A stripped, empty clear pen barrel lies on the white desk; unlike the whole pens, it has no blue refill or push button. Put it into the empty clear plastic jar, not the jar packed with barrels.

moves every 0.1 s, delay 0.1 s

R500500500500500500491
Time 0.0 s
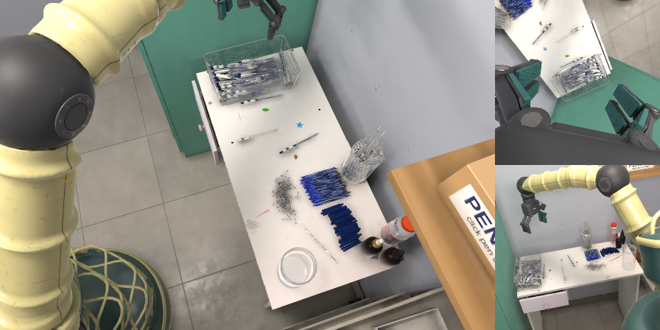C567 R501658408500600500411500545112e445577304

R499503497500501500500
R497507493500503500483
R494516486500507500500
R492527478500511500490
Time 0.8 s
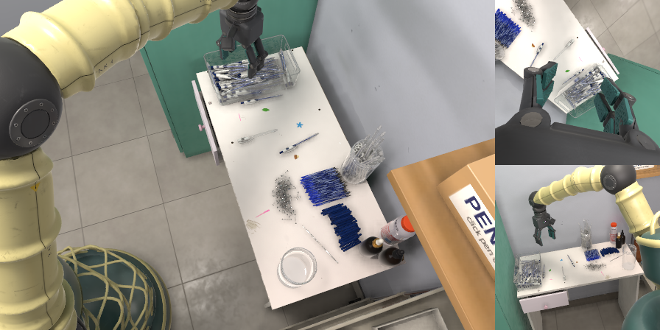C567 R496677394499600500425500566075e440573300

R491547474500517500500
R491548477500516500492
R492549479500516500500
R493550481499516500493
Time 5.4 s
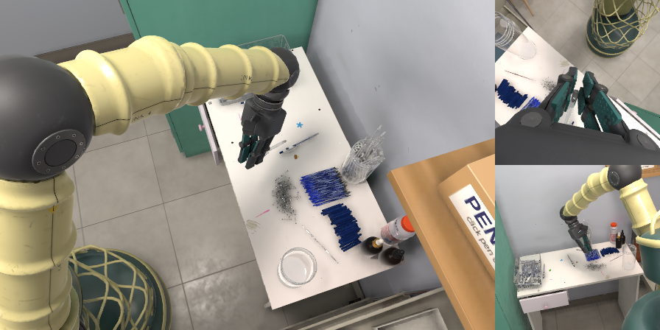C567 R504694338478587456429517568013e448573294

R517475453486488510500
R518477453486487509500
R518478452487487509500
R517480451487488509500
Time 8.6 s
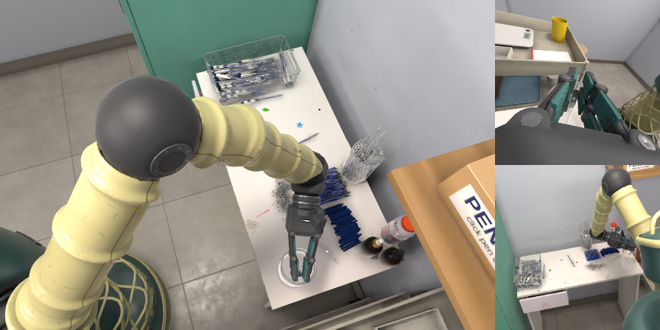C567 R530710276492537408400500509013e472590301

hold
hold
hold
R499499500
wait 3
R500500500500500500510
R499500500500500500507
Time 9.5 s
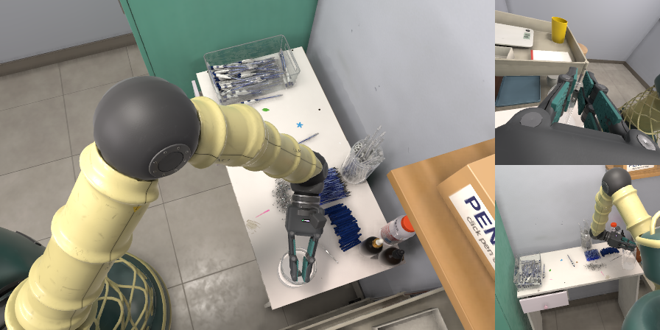C567 R530710276492537408400500509013e472590301

hold
hold
R500495501
R500489501
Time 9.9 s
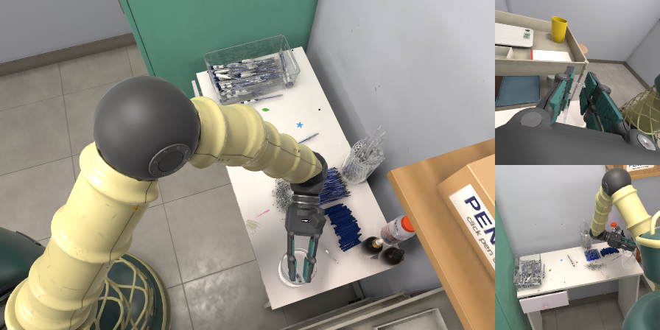C567 R530709276492537408400500509020e472589301

R500479503
R500467506e486484488
R500461511500500500540e483482488
R501462517500500500540e483486494
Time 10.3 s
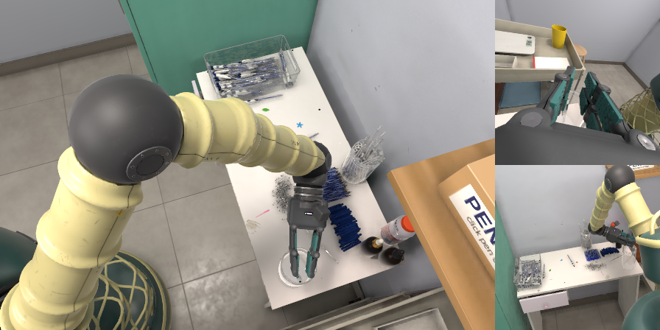C567 R531699278492538408400500509020e468585298

R501470520500500500540
R501481518499501500540
R501490510499500500540
R501497504500500500533
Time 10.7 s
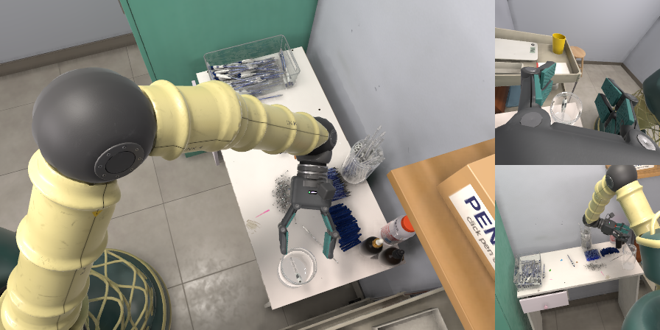C567 R531688286492538408400500509102e462581297

hold
hold
hold
hold
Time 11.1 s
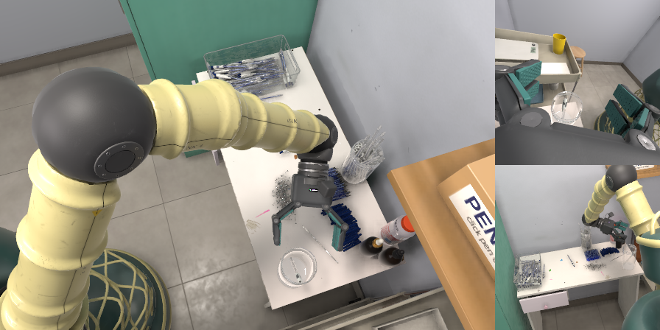C567 R531688286491538408400500509112e462581297

hold
hold
hold
hold
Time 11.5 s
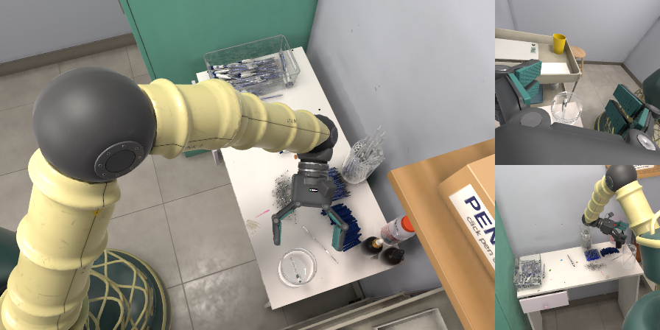C567 R531688286491538408400500509112e462581297

hold
hold
hold
hold
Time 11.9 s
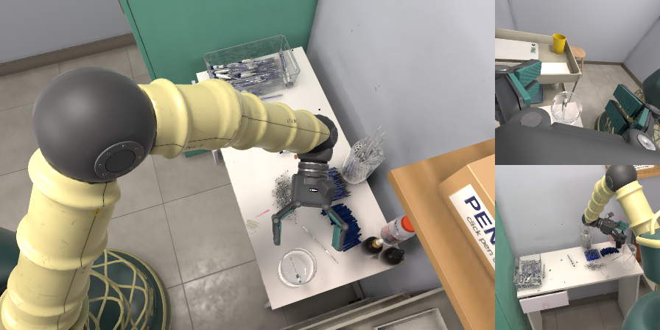C567 R531688286491538408400500509112e462581297

done
